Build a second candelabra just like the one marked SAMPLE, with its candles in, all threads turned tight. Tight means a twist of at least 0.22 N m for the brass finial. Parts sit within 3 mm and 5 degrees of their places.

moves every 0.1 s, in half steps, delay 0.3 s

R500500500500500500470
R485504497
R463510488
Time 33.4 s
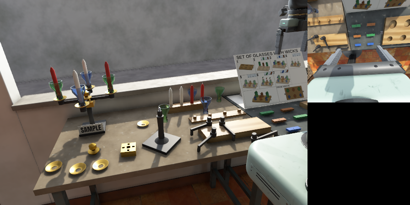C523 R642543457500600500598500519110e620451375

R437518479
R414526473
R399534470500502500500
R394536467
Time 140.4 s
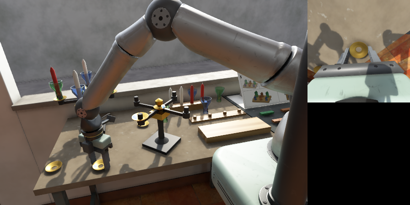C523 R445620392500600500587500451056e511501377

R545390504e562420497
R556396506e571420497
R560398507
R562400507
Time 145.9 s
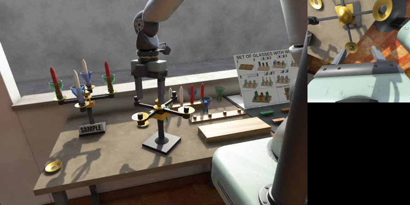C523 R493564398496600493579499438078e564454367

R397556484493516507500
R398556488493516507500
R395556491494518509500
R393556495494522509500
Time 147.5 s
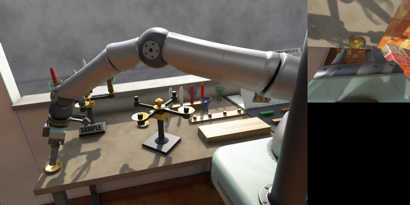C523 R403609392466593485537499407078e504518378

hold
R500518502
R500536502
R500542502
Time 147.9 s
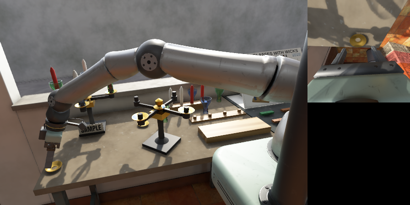C523 R399611392464592486535500406078e502524378

R500534500
R500522500
hold
hold
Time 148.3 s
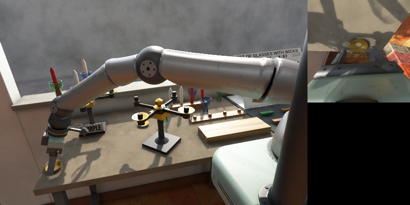C523 R399618393463592486535500406078e501528378

R500500500500500500460
R500500500500500500460
R500500500500500500460
R500500500500500500490
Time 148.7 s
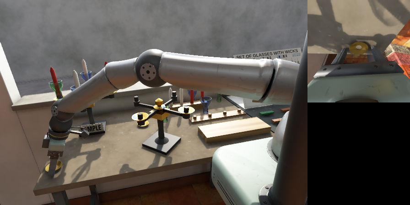C523 R399620393463592486535500406076e501531378

R502496502500500500490
R509474504500500500490
R522448508
R548434520
R575438533
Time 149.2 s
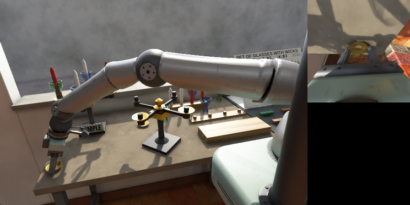C523 R400620393463592486535500406055e501530378

R589440541
R591444542
R590444545
R588442547
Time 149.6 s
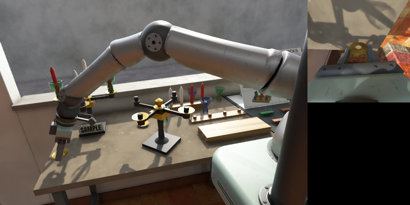C523 R410607397463592486535500406055e508511382

R582438548e568432526
R578436551e567440522
R575432553e566444514
R573430554500502500500e565448508
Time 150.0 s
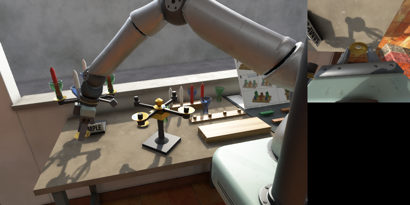C523 R429595407463592486535500406055e522491388

R573432556e564454506
R578436557e562460507
R582444556e562464505
R585454555500498498500e558468506
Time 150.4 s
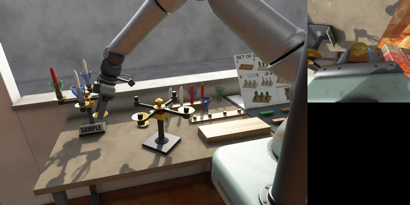C523 R446580419463592486535500406055e537478392

R587472553e552476509
R582490548
R557512532
R532528517
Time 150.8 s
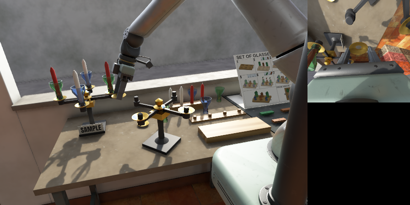C523 R464567431463592486535500406055e551470393

R511524506
hold
R500500500
hold
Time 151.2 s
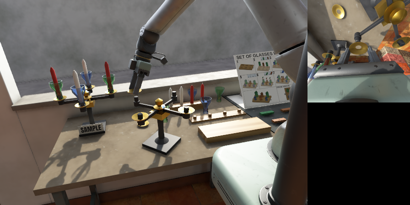C523 R477569439463592486535500406055e557468396

hold
R498504500498500498500
R498508500495500497500
R498512500497500496500
R500512500
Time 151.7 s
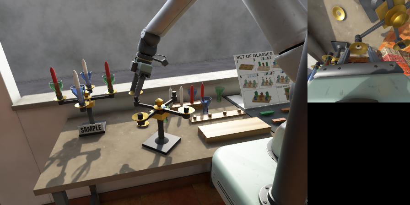C523 R478570439464592486535500406055e557468396

R500512500
R500512500
R500510500
R500510500
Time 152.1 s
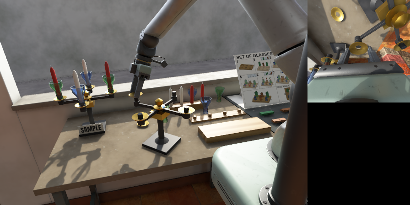C523 R477572439466593484535497406055e555470397

R500512500
R500512500
R500510500
R502510500
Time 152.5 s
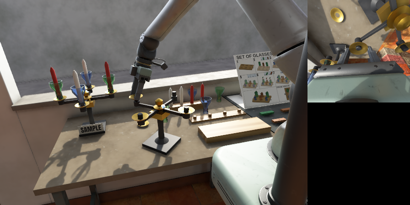C523 R477574439465593485535497406055e555471398

R502508500
hold
hold
R500500500500498500523
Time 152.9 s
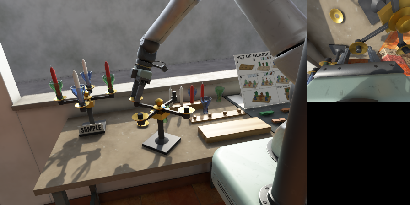C523 R478577439465593484535497406055e554472399

hold
hold
hold
R498486500
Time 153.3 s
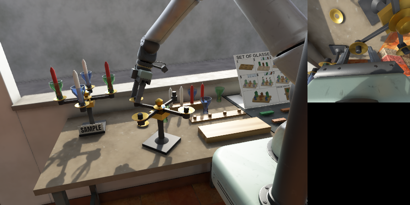C523 R478577439466593484536497407073e554472399

R500454500
R505436505502498498500
R515442514505492493500
R525474528508482488500
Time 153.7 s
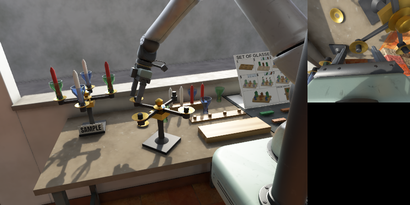C523 R477575439466593484536497407078e555471399

R541518545511474482500
R548560562512470475500
R539582570509470472500
R517594568511474474500
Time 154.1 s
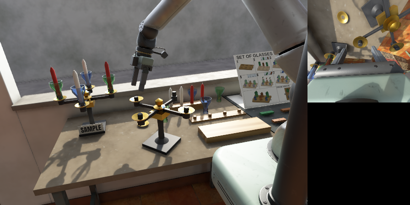C523 R482566443473595486545499411078e556468395

R484600558516482479500
R465604543518488487500
R462610527513492494500
R472604513510496498500
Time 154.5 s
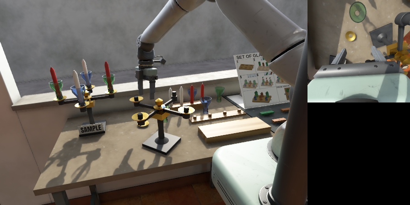C523 R488584458495599491562496421078e548480405

R485586505
R494556501
R498526500
hold
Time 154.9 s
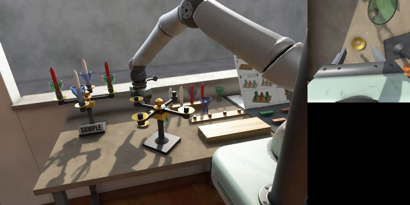C523 R481607463500600499566499425078e535497410

hold
hold
R500518500
R500536500
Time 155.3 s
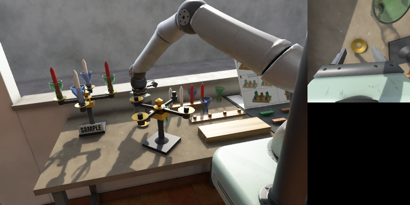C523 R481612464500600500566500425078e533501411

R500540500
R500534500
R500520500
hold
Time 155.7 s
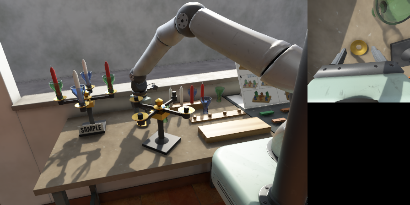C523 R481617463500600500566500424078e532504412

hold
R500500500500500500460
R500500500500500500460
R500500500500500500460
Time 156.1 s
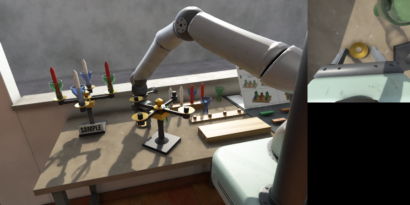C523 R481621463500600500566500424078e531506413

R500500500500500500490
R500494500500500500490
R502468500500500500490e512478498
R506436497500498498500e520456488
R519408490499494496500e527436481
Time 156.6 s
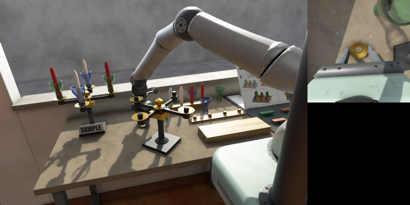C523 R481621463500600500566500424056e531506413

R532394486497490496500e538424473
R545390481497486496500e545420469
R551394478497482496500
R555396476497476496500
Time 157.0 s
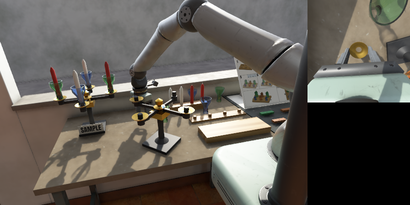C523 R483608462501600500567499426056e535498411

R558398473498472498500
R566404470498468500500
R573414466498464502500
R583444462500466502500
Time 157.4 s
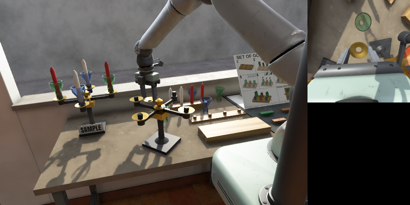C523 R493584458503600499577497436056e546480403

R586478460501470504500
R566510472500480502500
R538530485498490500500
R513526494498496500500
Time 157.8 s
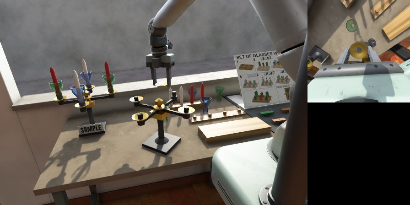C523 R509567451502600500590498457056e562464392

hold
hold
hold
R500502500
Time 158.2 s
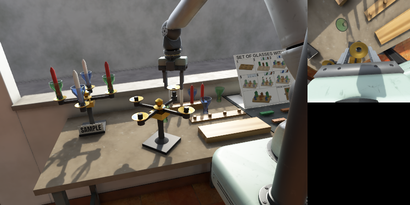C523 R519571446500600499594500467056e567461389

R500506502
R500510502498500502500
R500510502
R502510502
